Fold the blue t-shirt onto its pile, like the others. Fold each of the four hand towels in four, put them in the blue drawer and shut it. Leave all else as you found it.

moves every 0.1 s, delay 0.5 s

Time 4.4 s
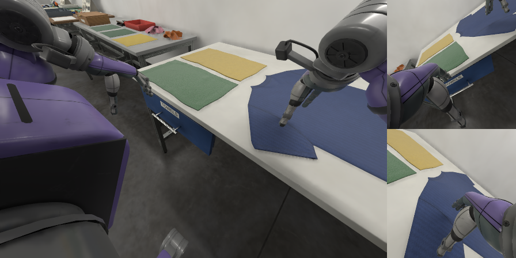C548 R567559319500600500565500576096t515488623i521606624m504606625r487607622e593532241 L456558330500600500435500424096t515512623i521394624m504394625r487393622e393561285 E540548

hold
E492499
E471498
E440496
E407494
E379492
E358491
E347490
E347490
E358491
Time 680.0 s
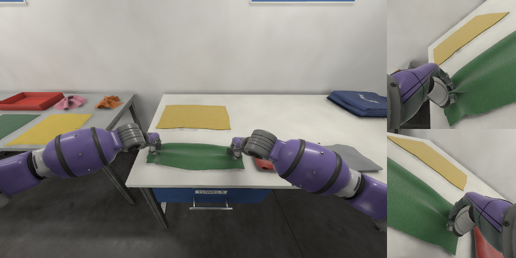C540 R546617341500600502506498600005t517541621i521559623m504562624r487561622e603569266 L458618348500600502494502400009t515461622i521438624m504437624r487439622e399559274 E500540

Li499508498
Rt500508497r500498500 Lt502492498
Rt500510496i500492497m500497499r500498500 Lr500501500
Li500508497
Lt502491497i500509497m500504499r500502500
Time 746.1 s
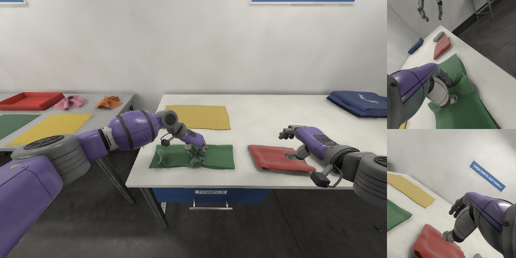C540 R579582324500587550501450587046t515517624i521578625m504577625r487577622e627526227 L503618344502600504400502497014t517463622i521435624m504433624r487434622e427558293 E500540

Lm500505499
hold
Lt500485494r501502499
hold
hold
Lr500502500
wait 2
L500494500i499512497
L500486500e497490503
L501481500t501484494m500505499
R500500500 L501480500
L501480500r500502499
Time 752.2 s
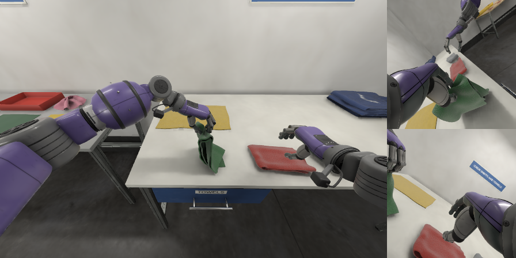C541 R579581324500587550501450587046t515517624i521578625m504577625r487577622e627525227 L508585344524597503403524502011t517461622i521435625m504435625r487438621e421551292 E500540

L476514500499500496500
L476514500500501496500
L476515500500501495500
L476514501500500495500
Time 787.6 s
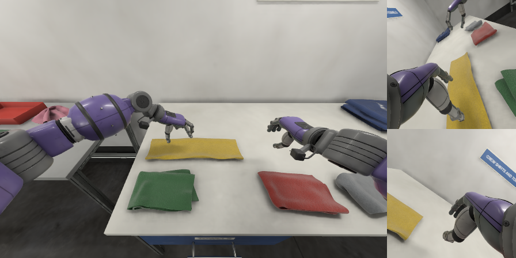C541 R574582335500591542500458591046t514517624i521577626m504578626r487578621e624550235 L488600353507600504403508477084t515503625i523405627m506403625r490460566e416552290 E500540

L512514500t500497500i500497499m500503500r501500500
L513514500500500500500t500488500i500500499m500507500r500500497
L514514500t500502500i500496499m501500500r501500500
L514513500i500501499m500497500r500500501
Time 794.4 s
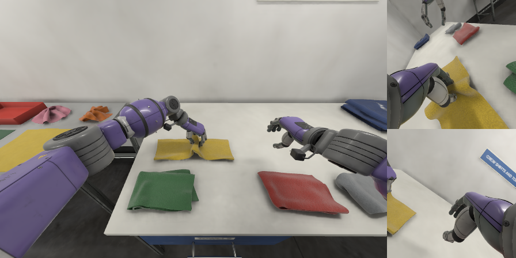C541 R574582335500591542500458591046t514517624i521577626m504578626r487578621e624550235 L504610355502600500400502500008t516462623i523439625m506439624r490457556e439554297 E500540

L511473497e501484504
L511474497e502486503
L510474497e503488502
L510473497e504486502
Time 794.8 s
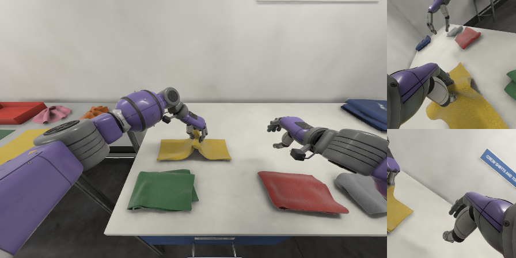C541 R574582335500591542500458591046t514517624i521577626m504578626r487578621e624550235 L504602355502600500400502500007t516461623i524439625m507439624r490457556e438551298 E500540

L510474497
L511475497
L515478497500500499500
L519480497500500498500
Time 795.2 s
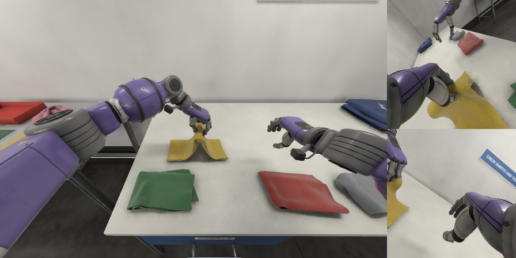C541 R574582335500591542500458591046t514517624i521577626m504578626r487578621e624549235 L509590354502600500400502500007t516461623i523439625m506439625r490457556e439544299 E500540

L521483497500500498500
L522482497500500497500
L521482498500500497500
L521483497500500497500
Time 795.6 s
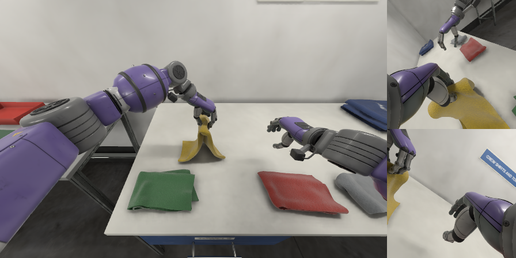C541 R574582335500591542500458591046t514517624i521577626m504578626r487578621e624550235 L513580352502600500400502500007t516461623i523439625m506439625r490457556e442539300 E500540

L522483497
L520484498500500498500
L513489498
hold
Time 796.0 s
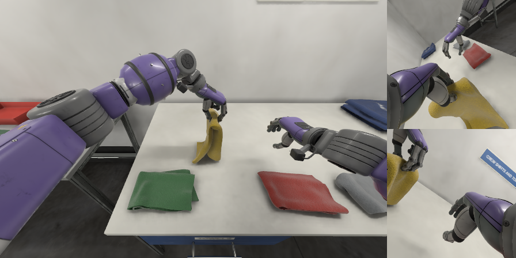C541 R574582335500591542500458591046t514517624i521577626m504578626r487578621e624550235 L522572351506600500400506500007t516461623i523439625m506439625r490457556e447536301 E500540

hold
hold
hold
hold
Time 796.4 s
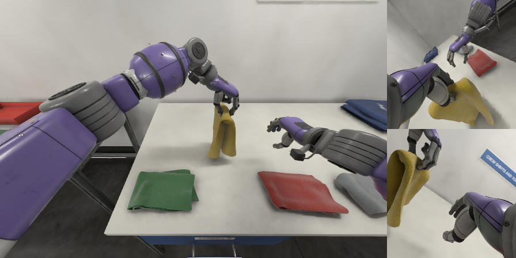C541 R574582335500591542500458591046t514517624i521577626m504578626r487578621e624550235 L530566350508600500400508500007t516461623i523439625m506439625r490457556e453534301 E500540

hold
L502504500500500498500e497501500
L504509500500500497500
L504510501500500496500
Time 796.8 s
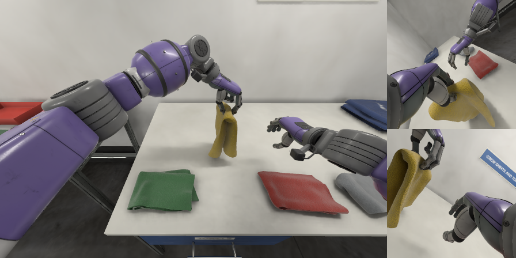C541 R574582335500591542500458591046t514517624i521577626m504578626r487578621e624550235 L532565350509600500400509500007t516461623i523439625m506439625r490457556e454533301 E500540

L502511500500500496500
L494511500500500497500
L486512500500500498500
L482512500500500498500
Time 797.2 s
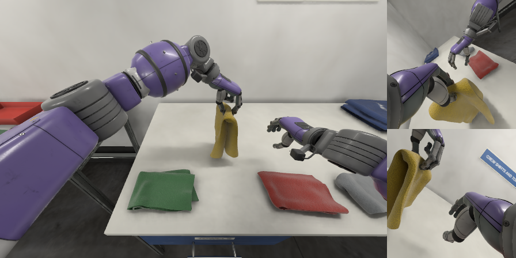C541 R574582335500591542500458591046t514517624i521577626m504578626r487578621e624550235 L532566350510599500401510500007t516461623i523439625m506439625r490457556e453534301 E500540

L481513500500500498500
L481512500
L480513500500500499500
L479513500500500498500
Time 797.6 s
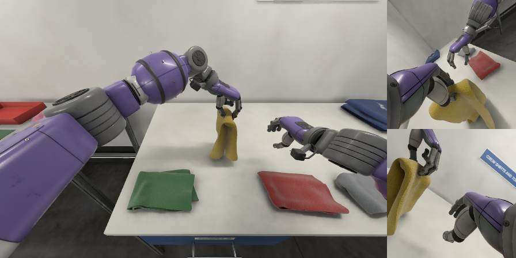C541 R574582335500591542500458591046t514517624i521577626m504578626r487578621e624550235 L531570350515599500401515500007t516461623i523439625m506439625r490457556e449538301 E500540

L477513500500500497500e478510494
L477512500499500496500e478508493
L476512500499500496500e480510493
L476513499500500497500
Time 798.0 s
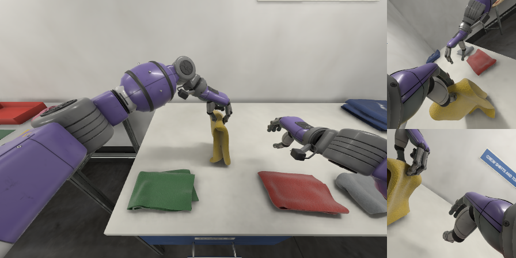C541 R574582335500591542500458591046t514517624i521577626m504578626r487578621e624549235 L523576350517599500401517500007t516461623i523439625m506439625r490457556e441543300 E500540

L477512499500500497500
L476513500500500497500
L475514500500500496500
L476514500500500496500
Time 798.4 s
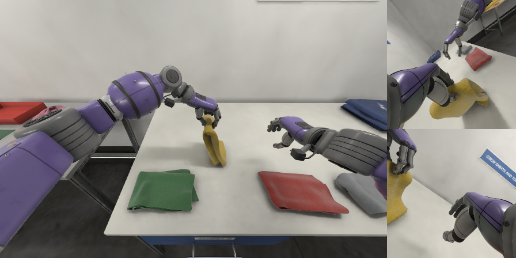C541 R574582335500591542500458591046t514517624i521577626m504578626r487578621e624550235 L514581350521598500402521500007t516461623i523439625m506439625r490457556e432548297 E500540

L476515500499500496500
L477514500500500496500
L476515500500500496500
L476514500500500496500
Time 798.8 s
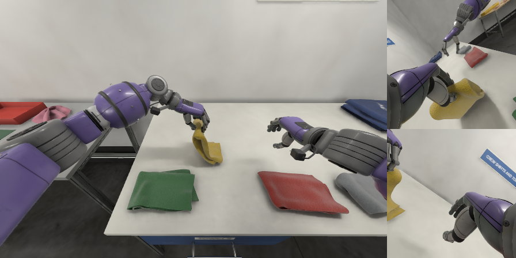C541 R574582335500591542500458591046t514517624i521577626m504578626r487578621e624550235 L504587350526597500403526500007t516461623i523439625m506439625r490457556e424553293 E500540

L475515500500500496500
L476514500500500495500e490506492
L476514500500500495500
L476514500500500496500
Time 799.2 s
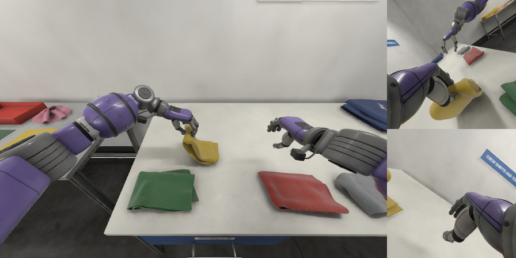C541 R574582335500591542500458591046t514517624i521577626m504578626r487578621e624550235 L494593350532595500405532500007t516461623i523439625m506439625r490457556e419558289 E500540

L476515500500500496500
L478513500500500495500
L479513500500500496500
L480512500499500496500
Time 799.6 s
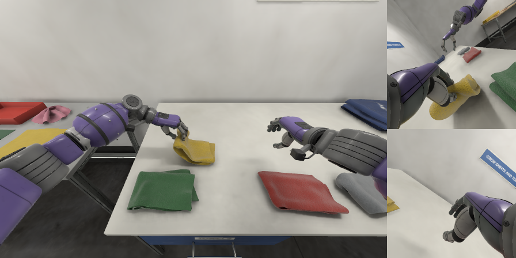C541 R574582335500591542500458591046t514517624i521577626m504578626r487578621e624550235 L484599350538593500407538500007t516460622i523439625m506439625r490457556e415561285 E500540

L480511500500500496500
L479512500500500496500
L479512500500500497500
L482510500500500497500
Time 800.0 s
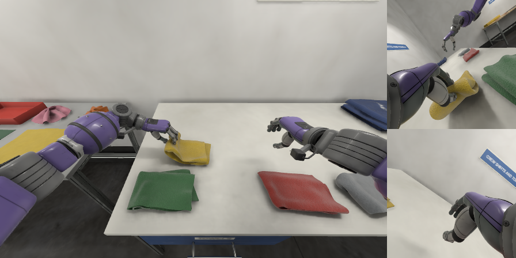C541 R574582335500591542500458591046t514517624i521577626m504578626r487578621e624550235 L474605350544590501410544500007t516460622i523439625m506439625r490457556e413565283 E500540

L483508500500500497500
L484507500
L484507500500500498500
L485507500500501498500
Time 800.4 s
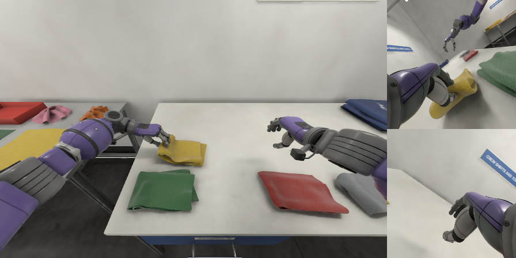C541 R574582335500591542500458591046t514517624i521577626m504578626r487578621e624550235 L466609350549587500413549500007t516460622i523439625m506439625r490457556e414566282 E500540

L485507500500500498500
L491504500500500499500
hold
L500500500
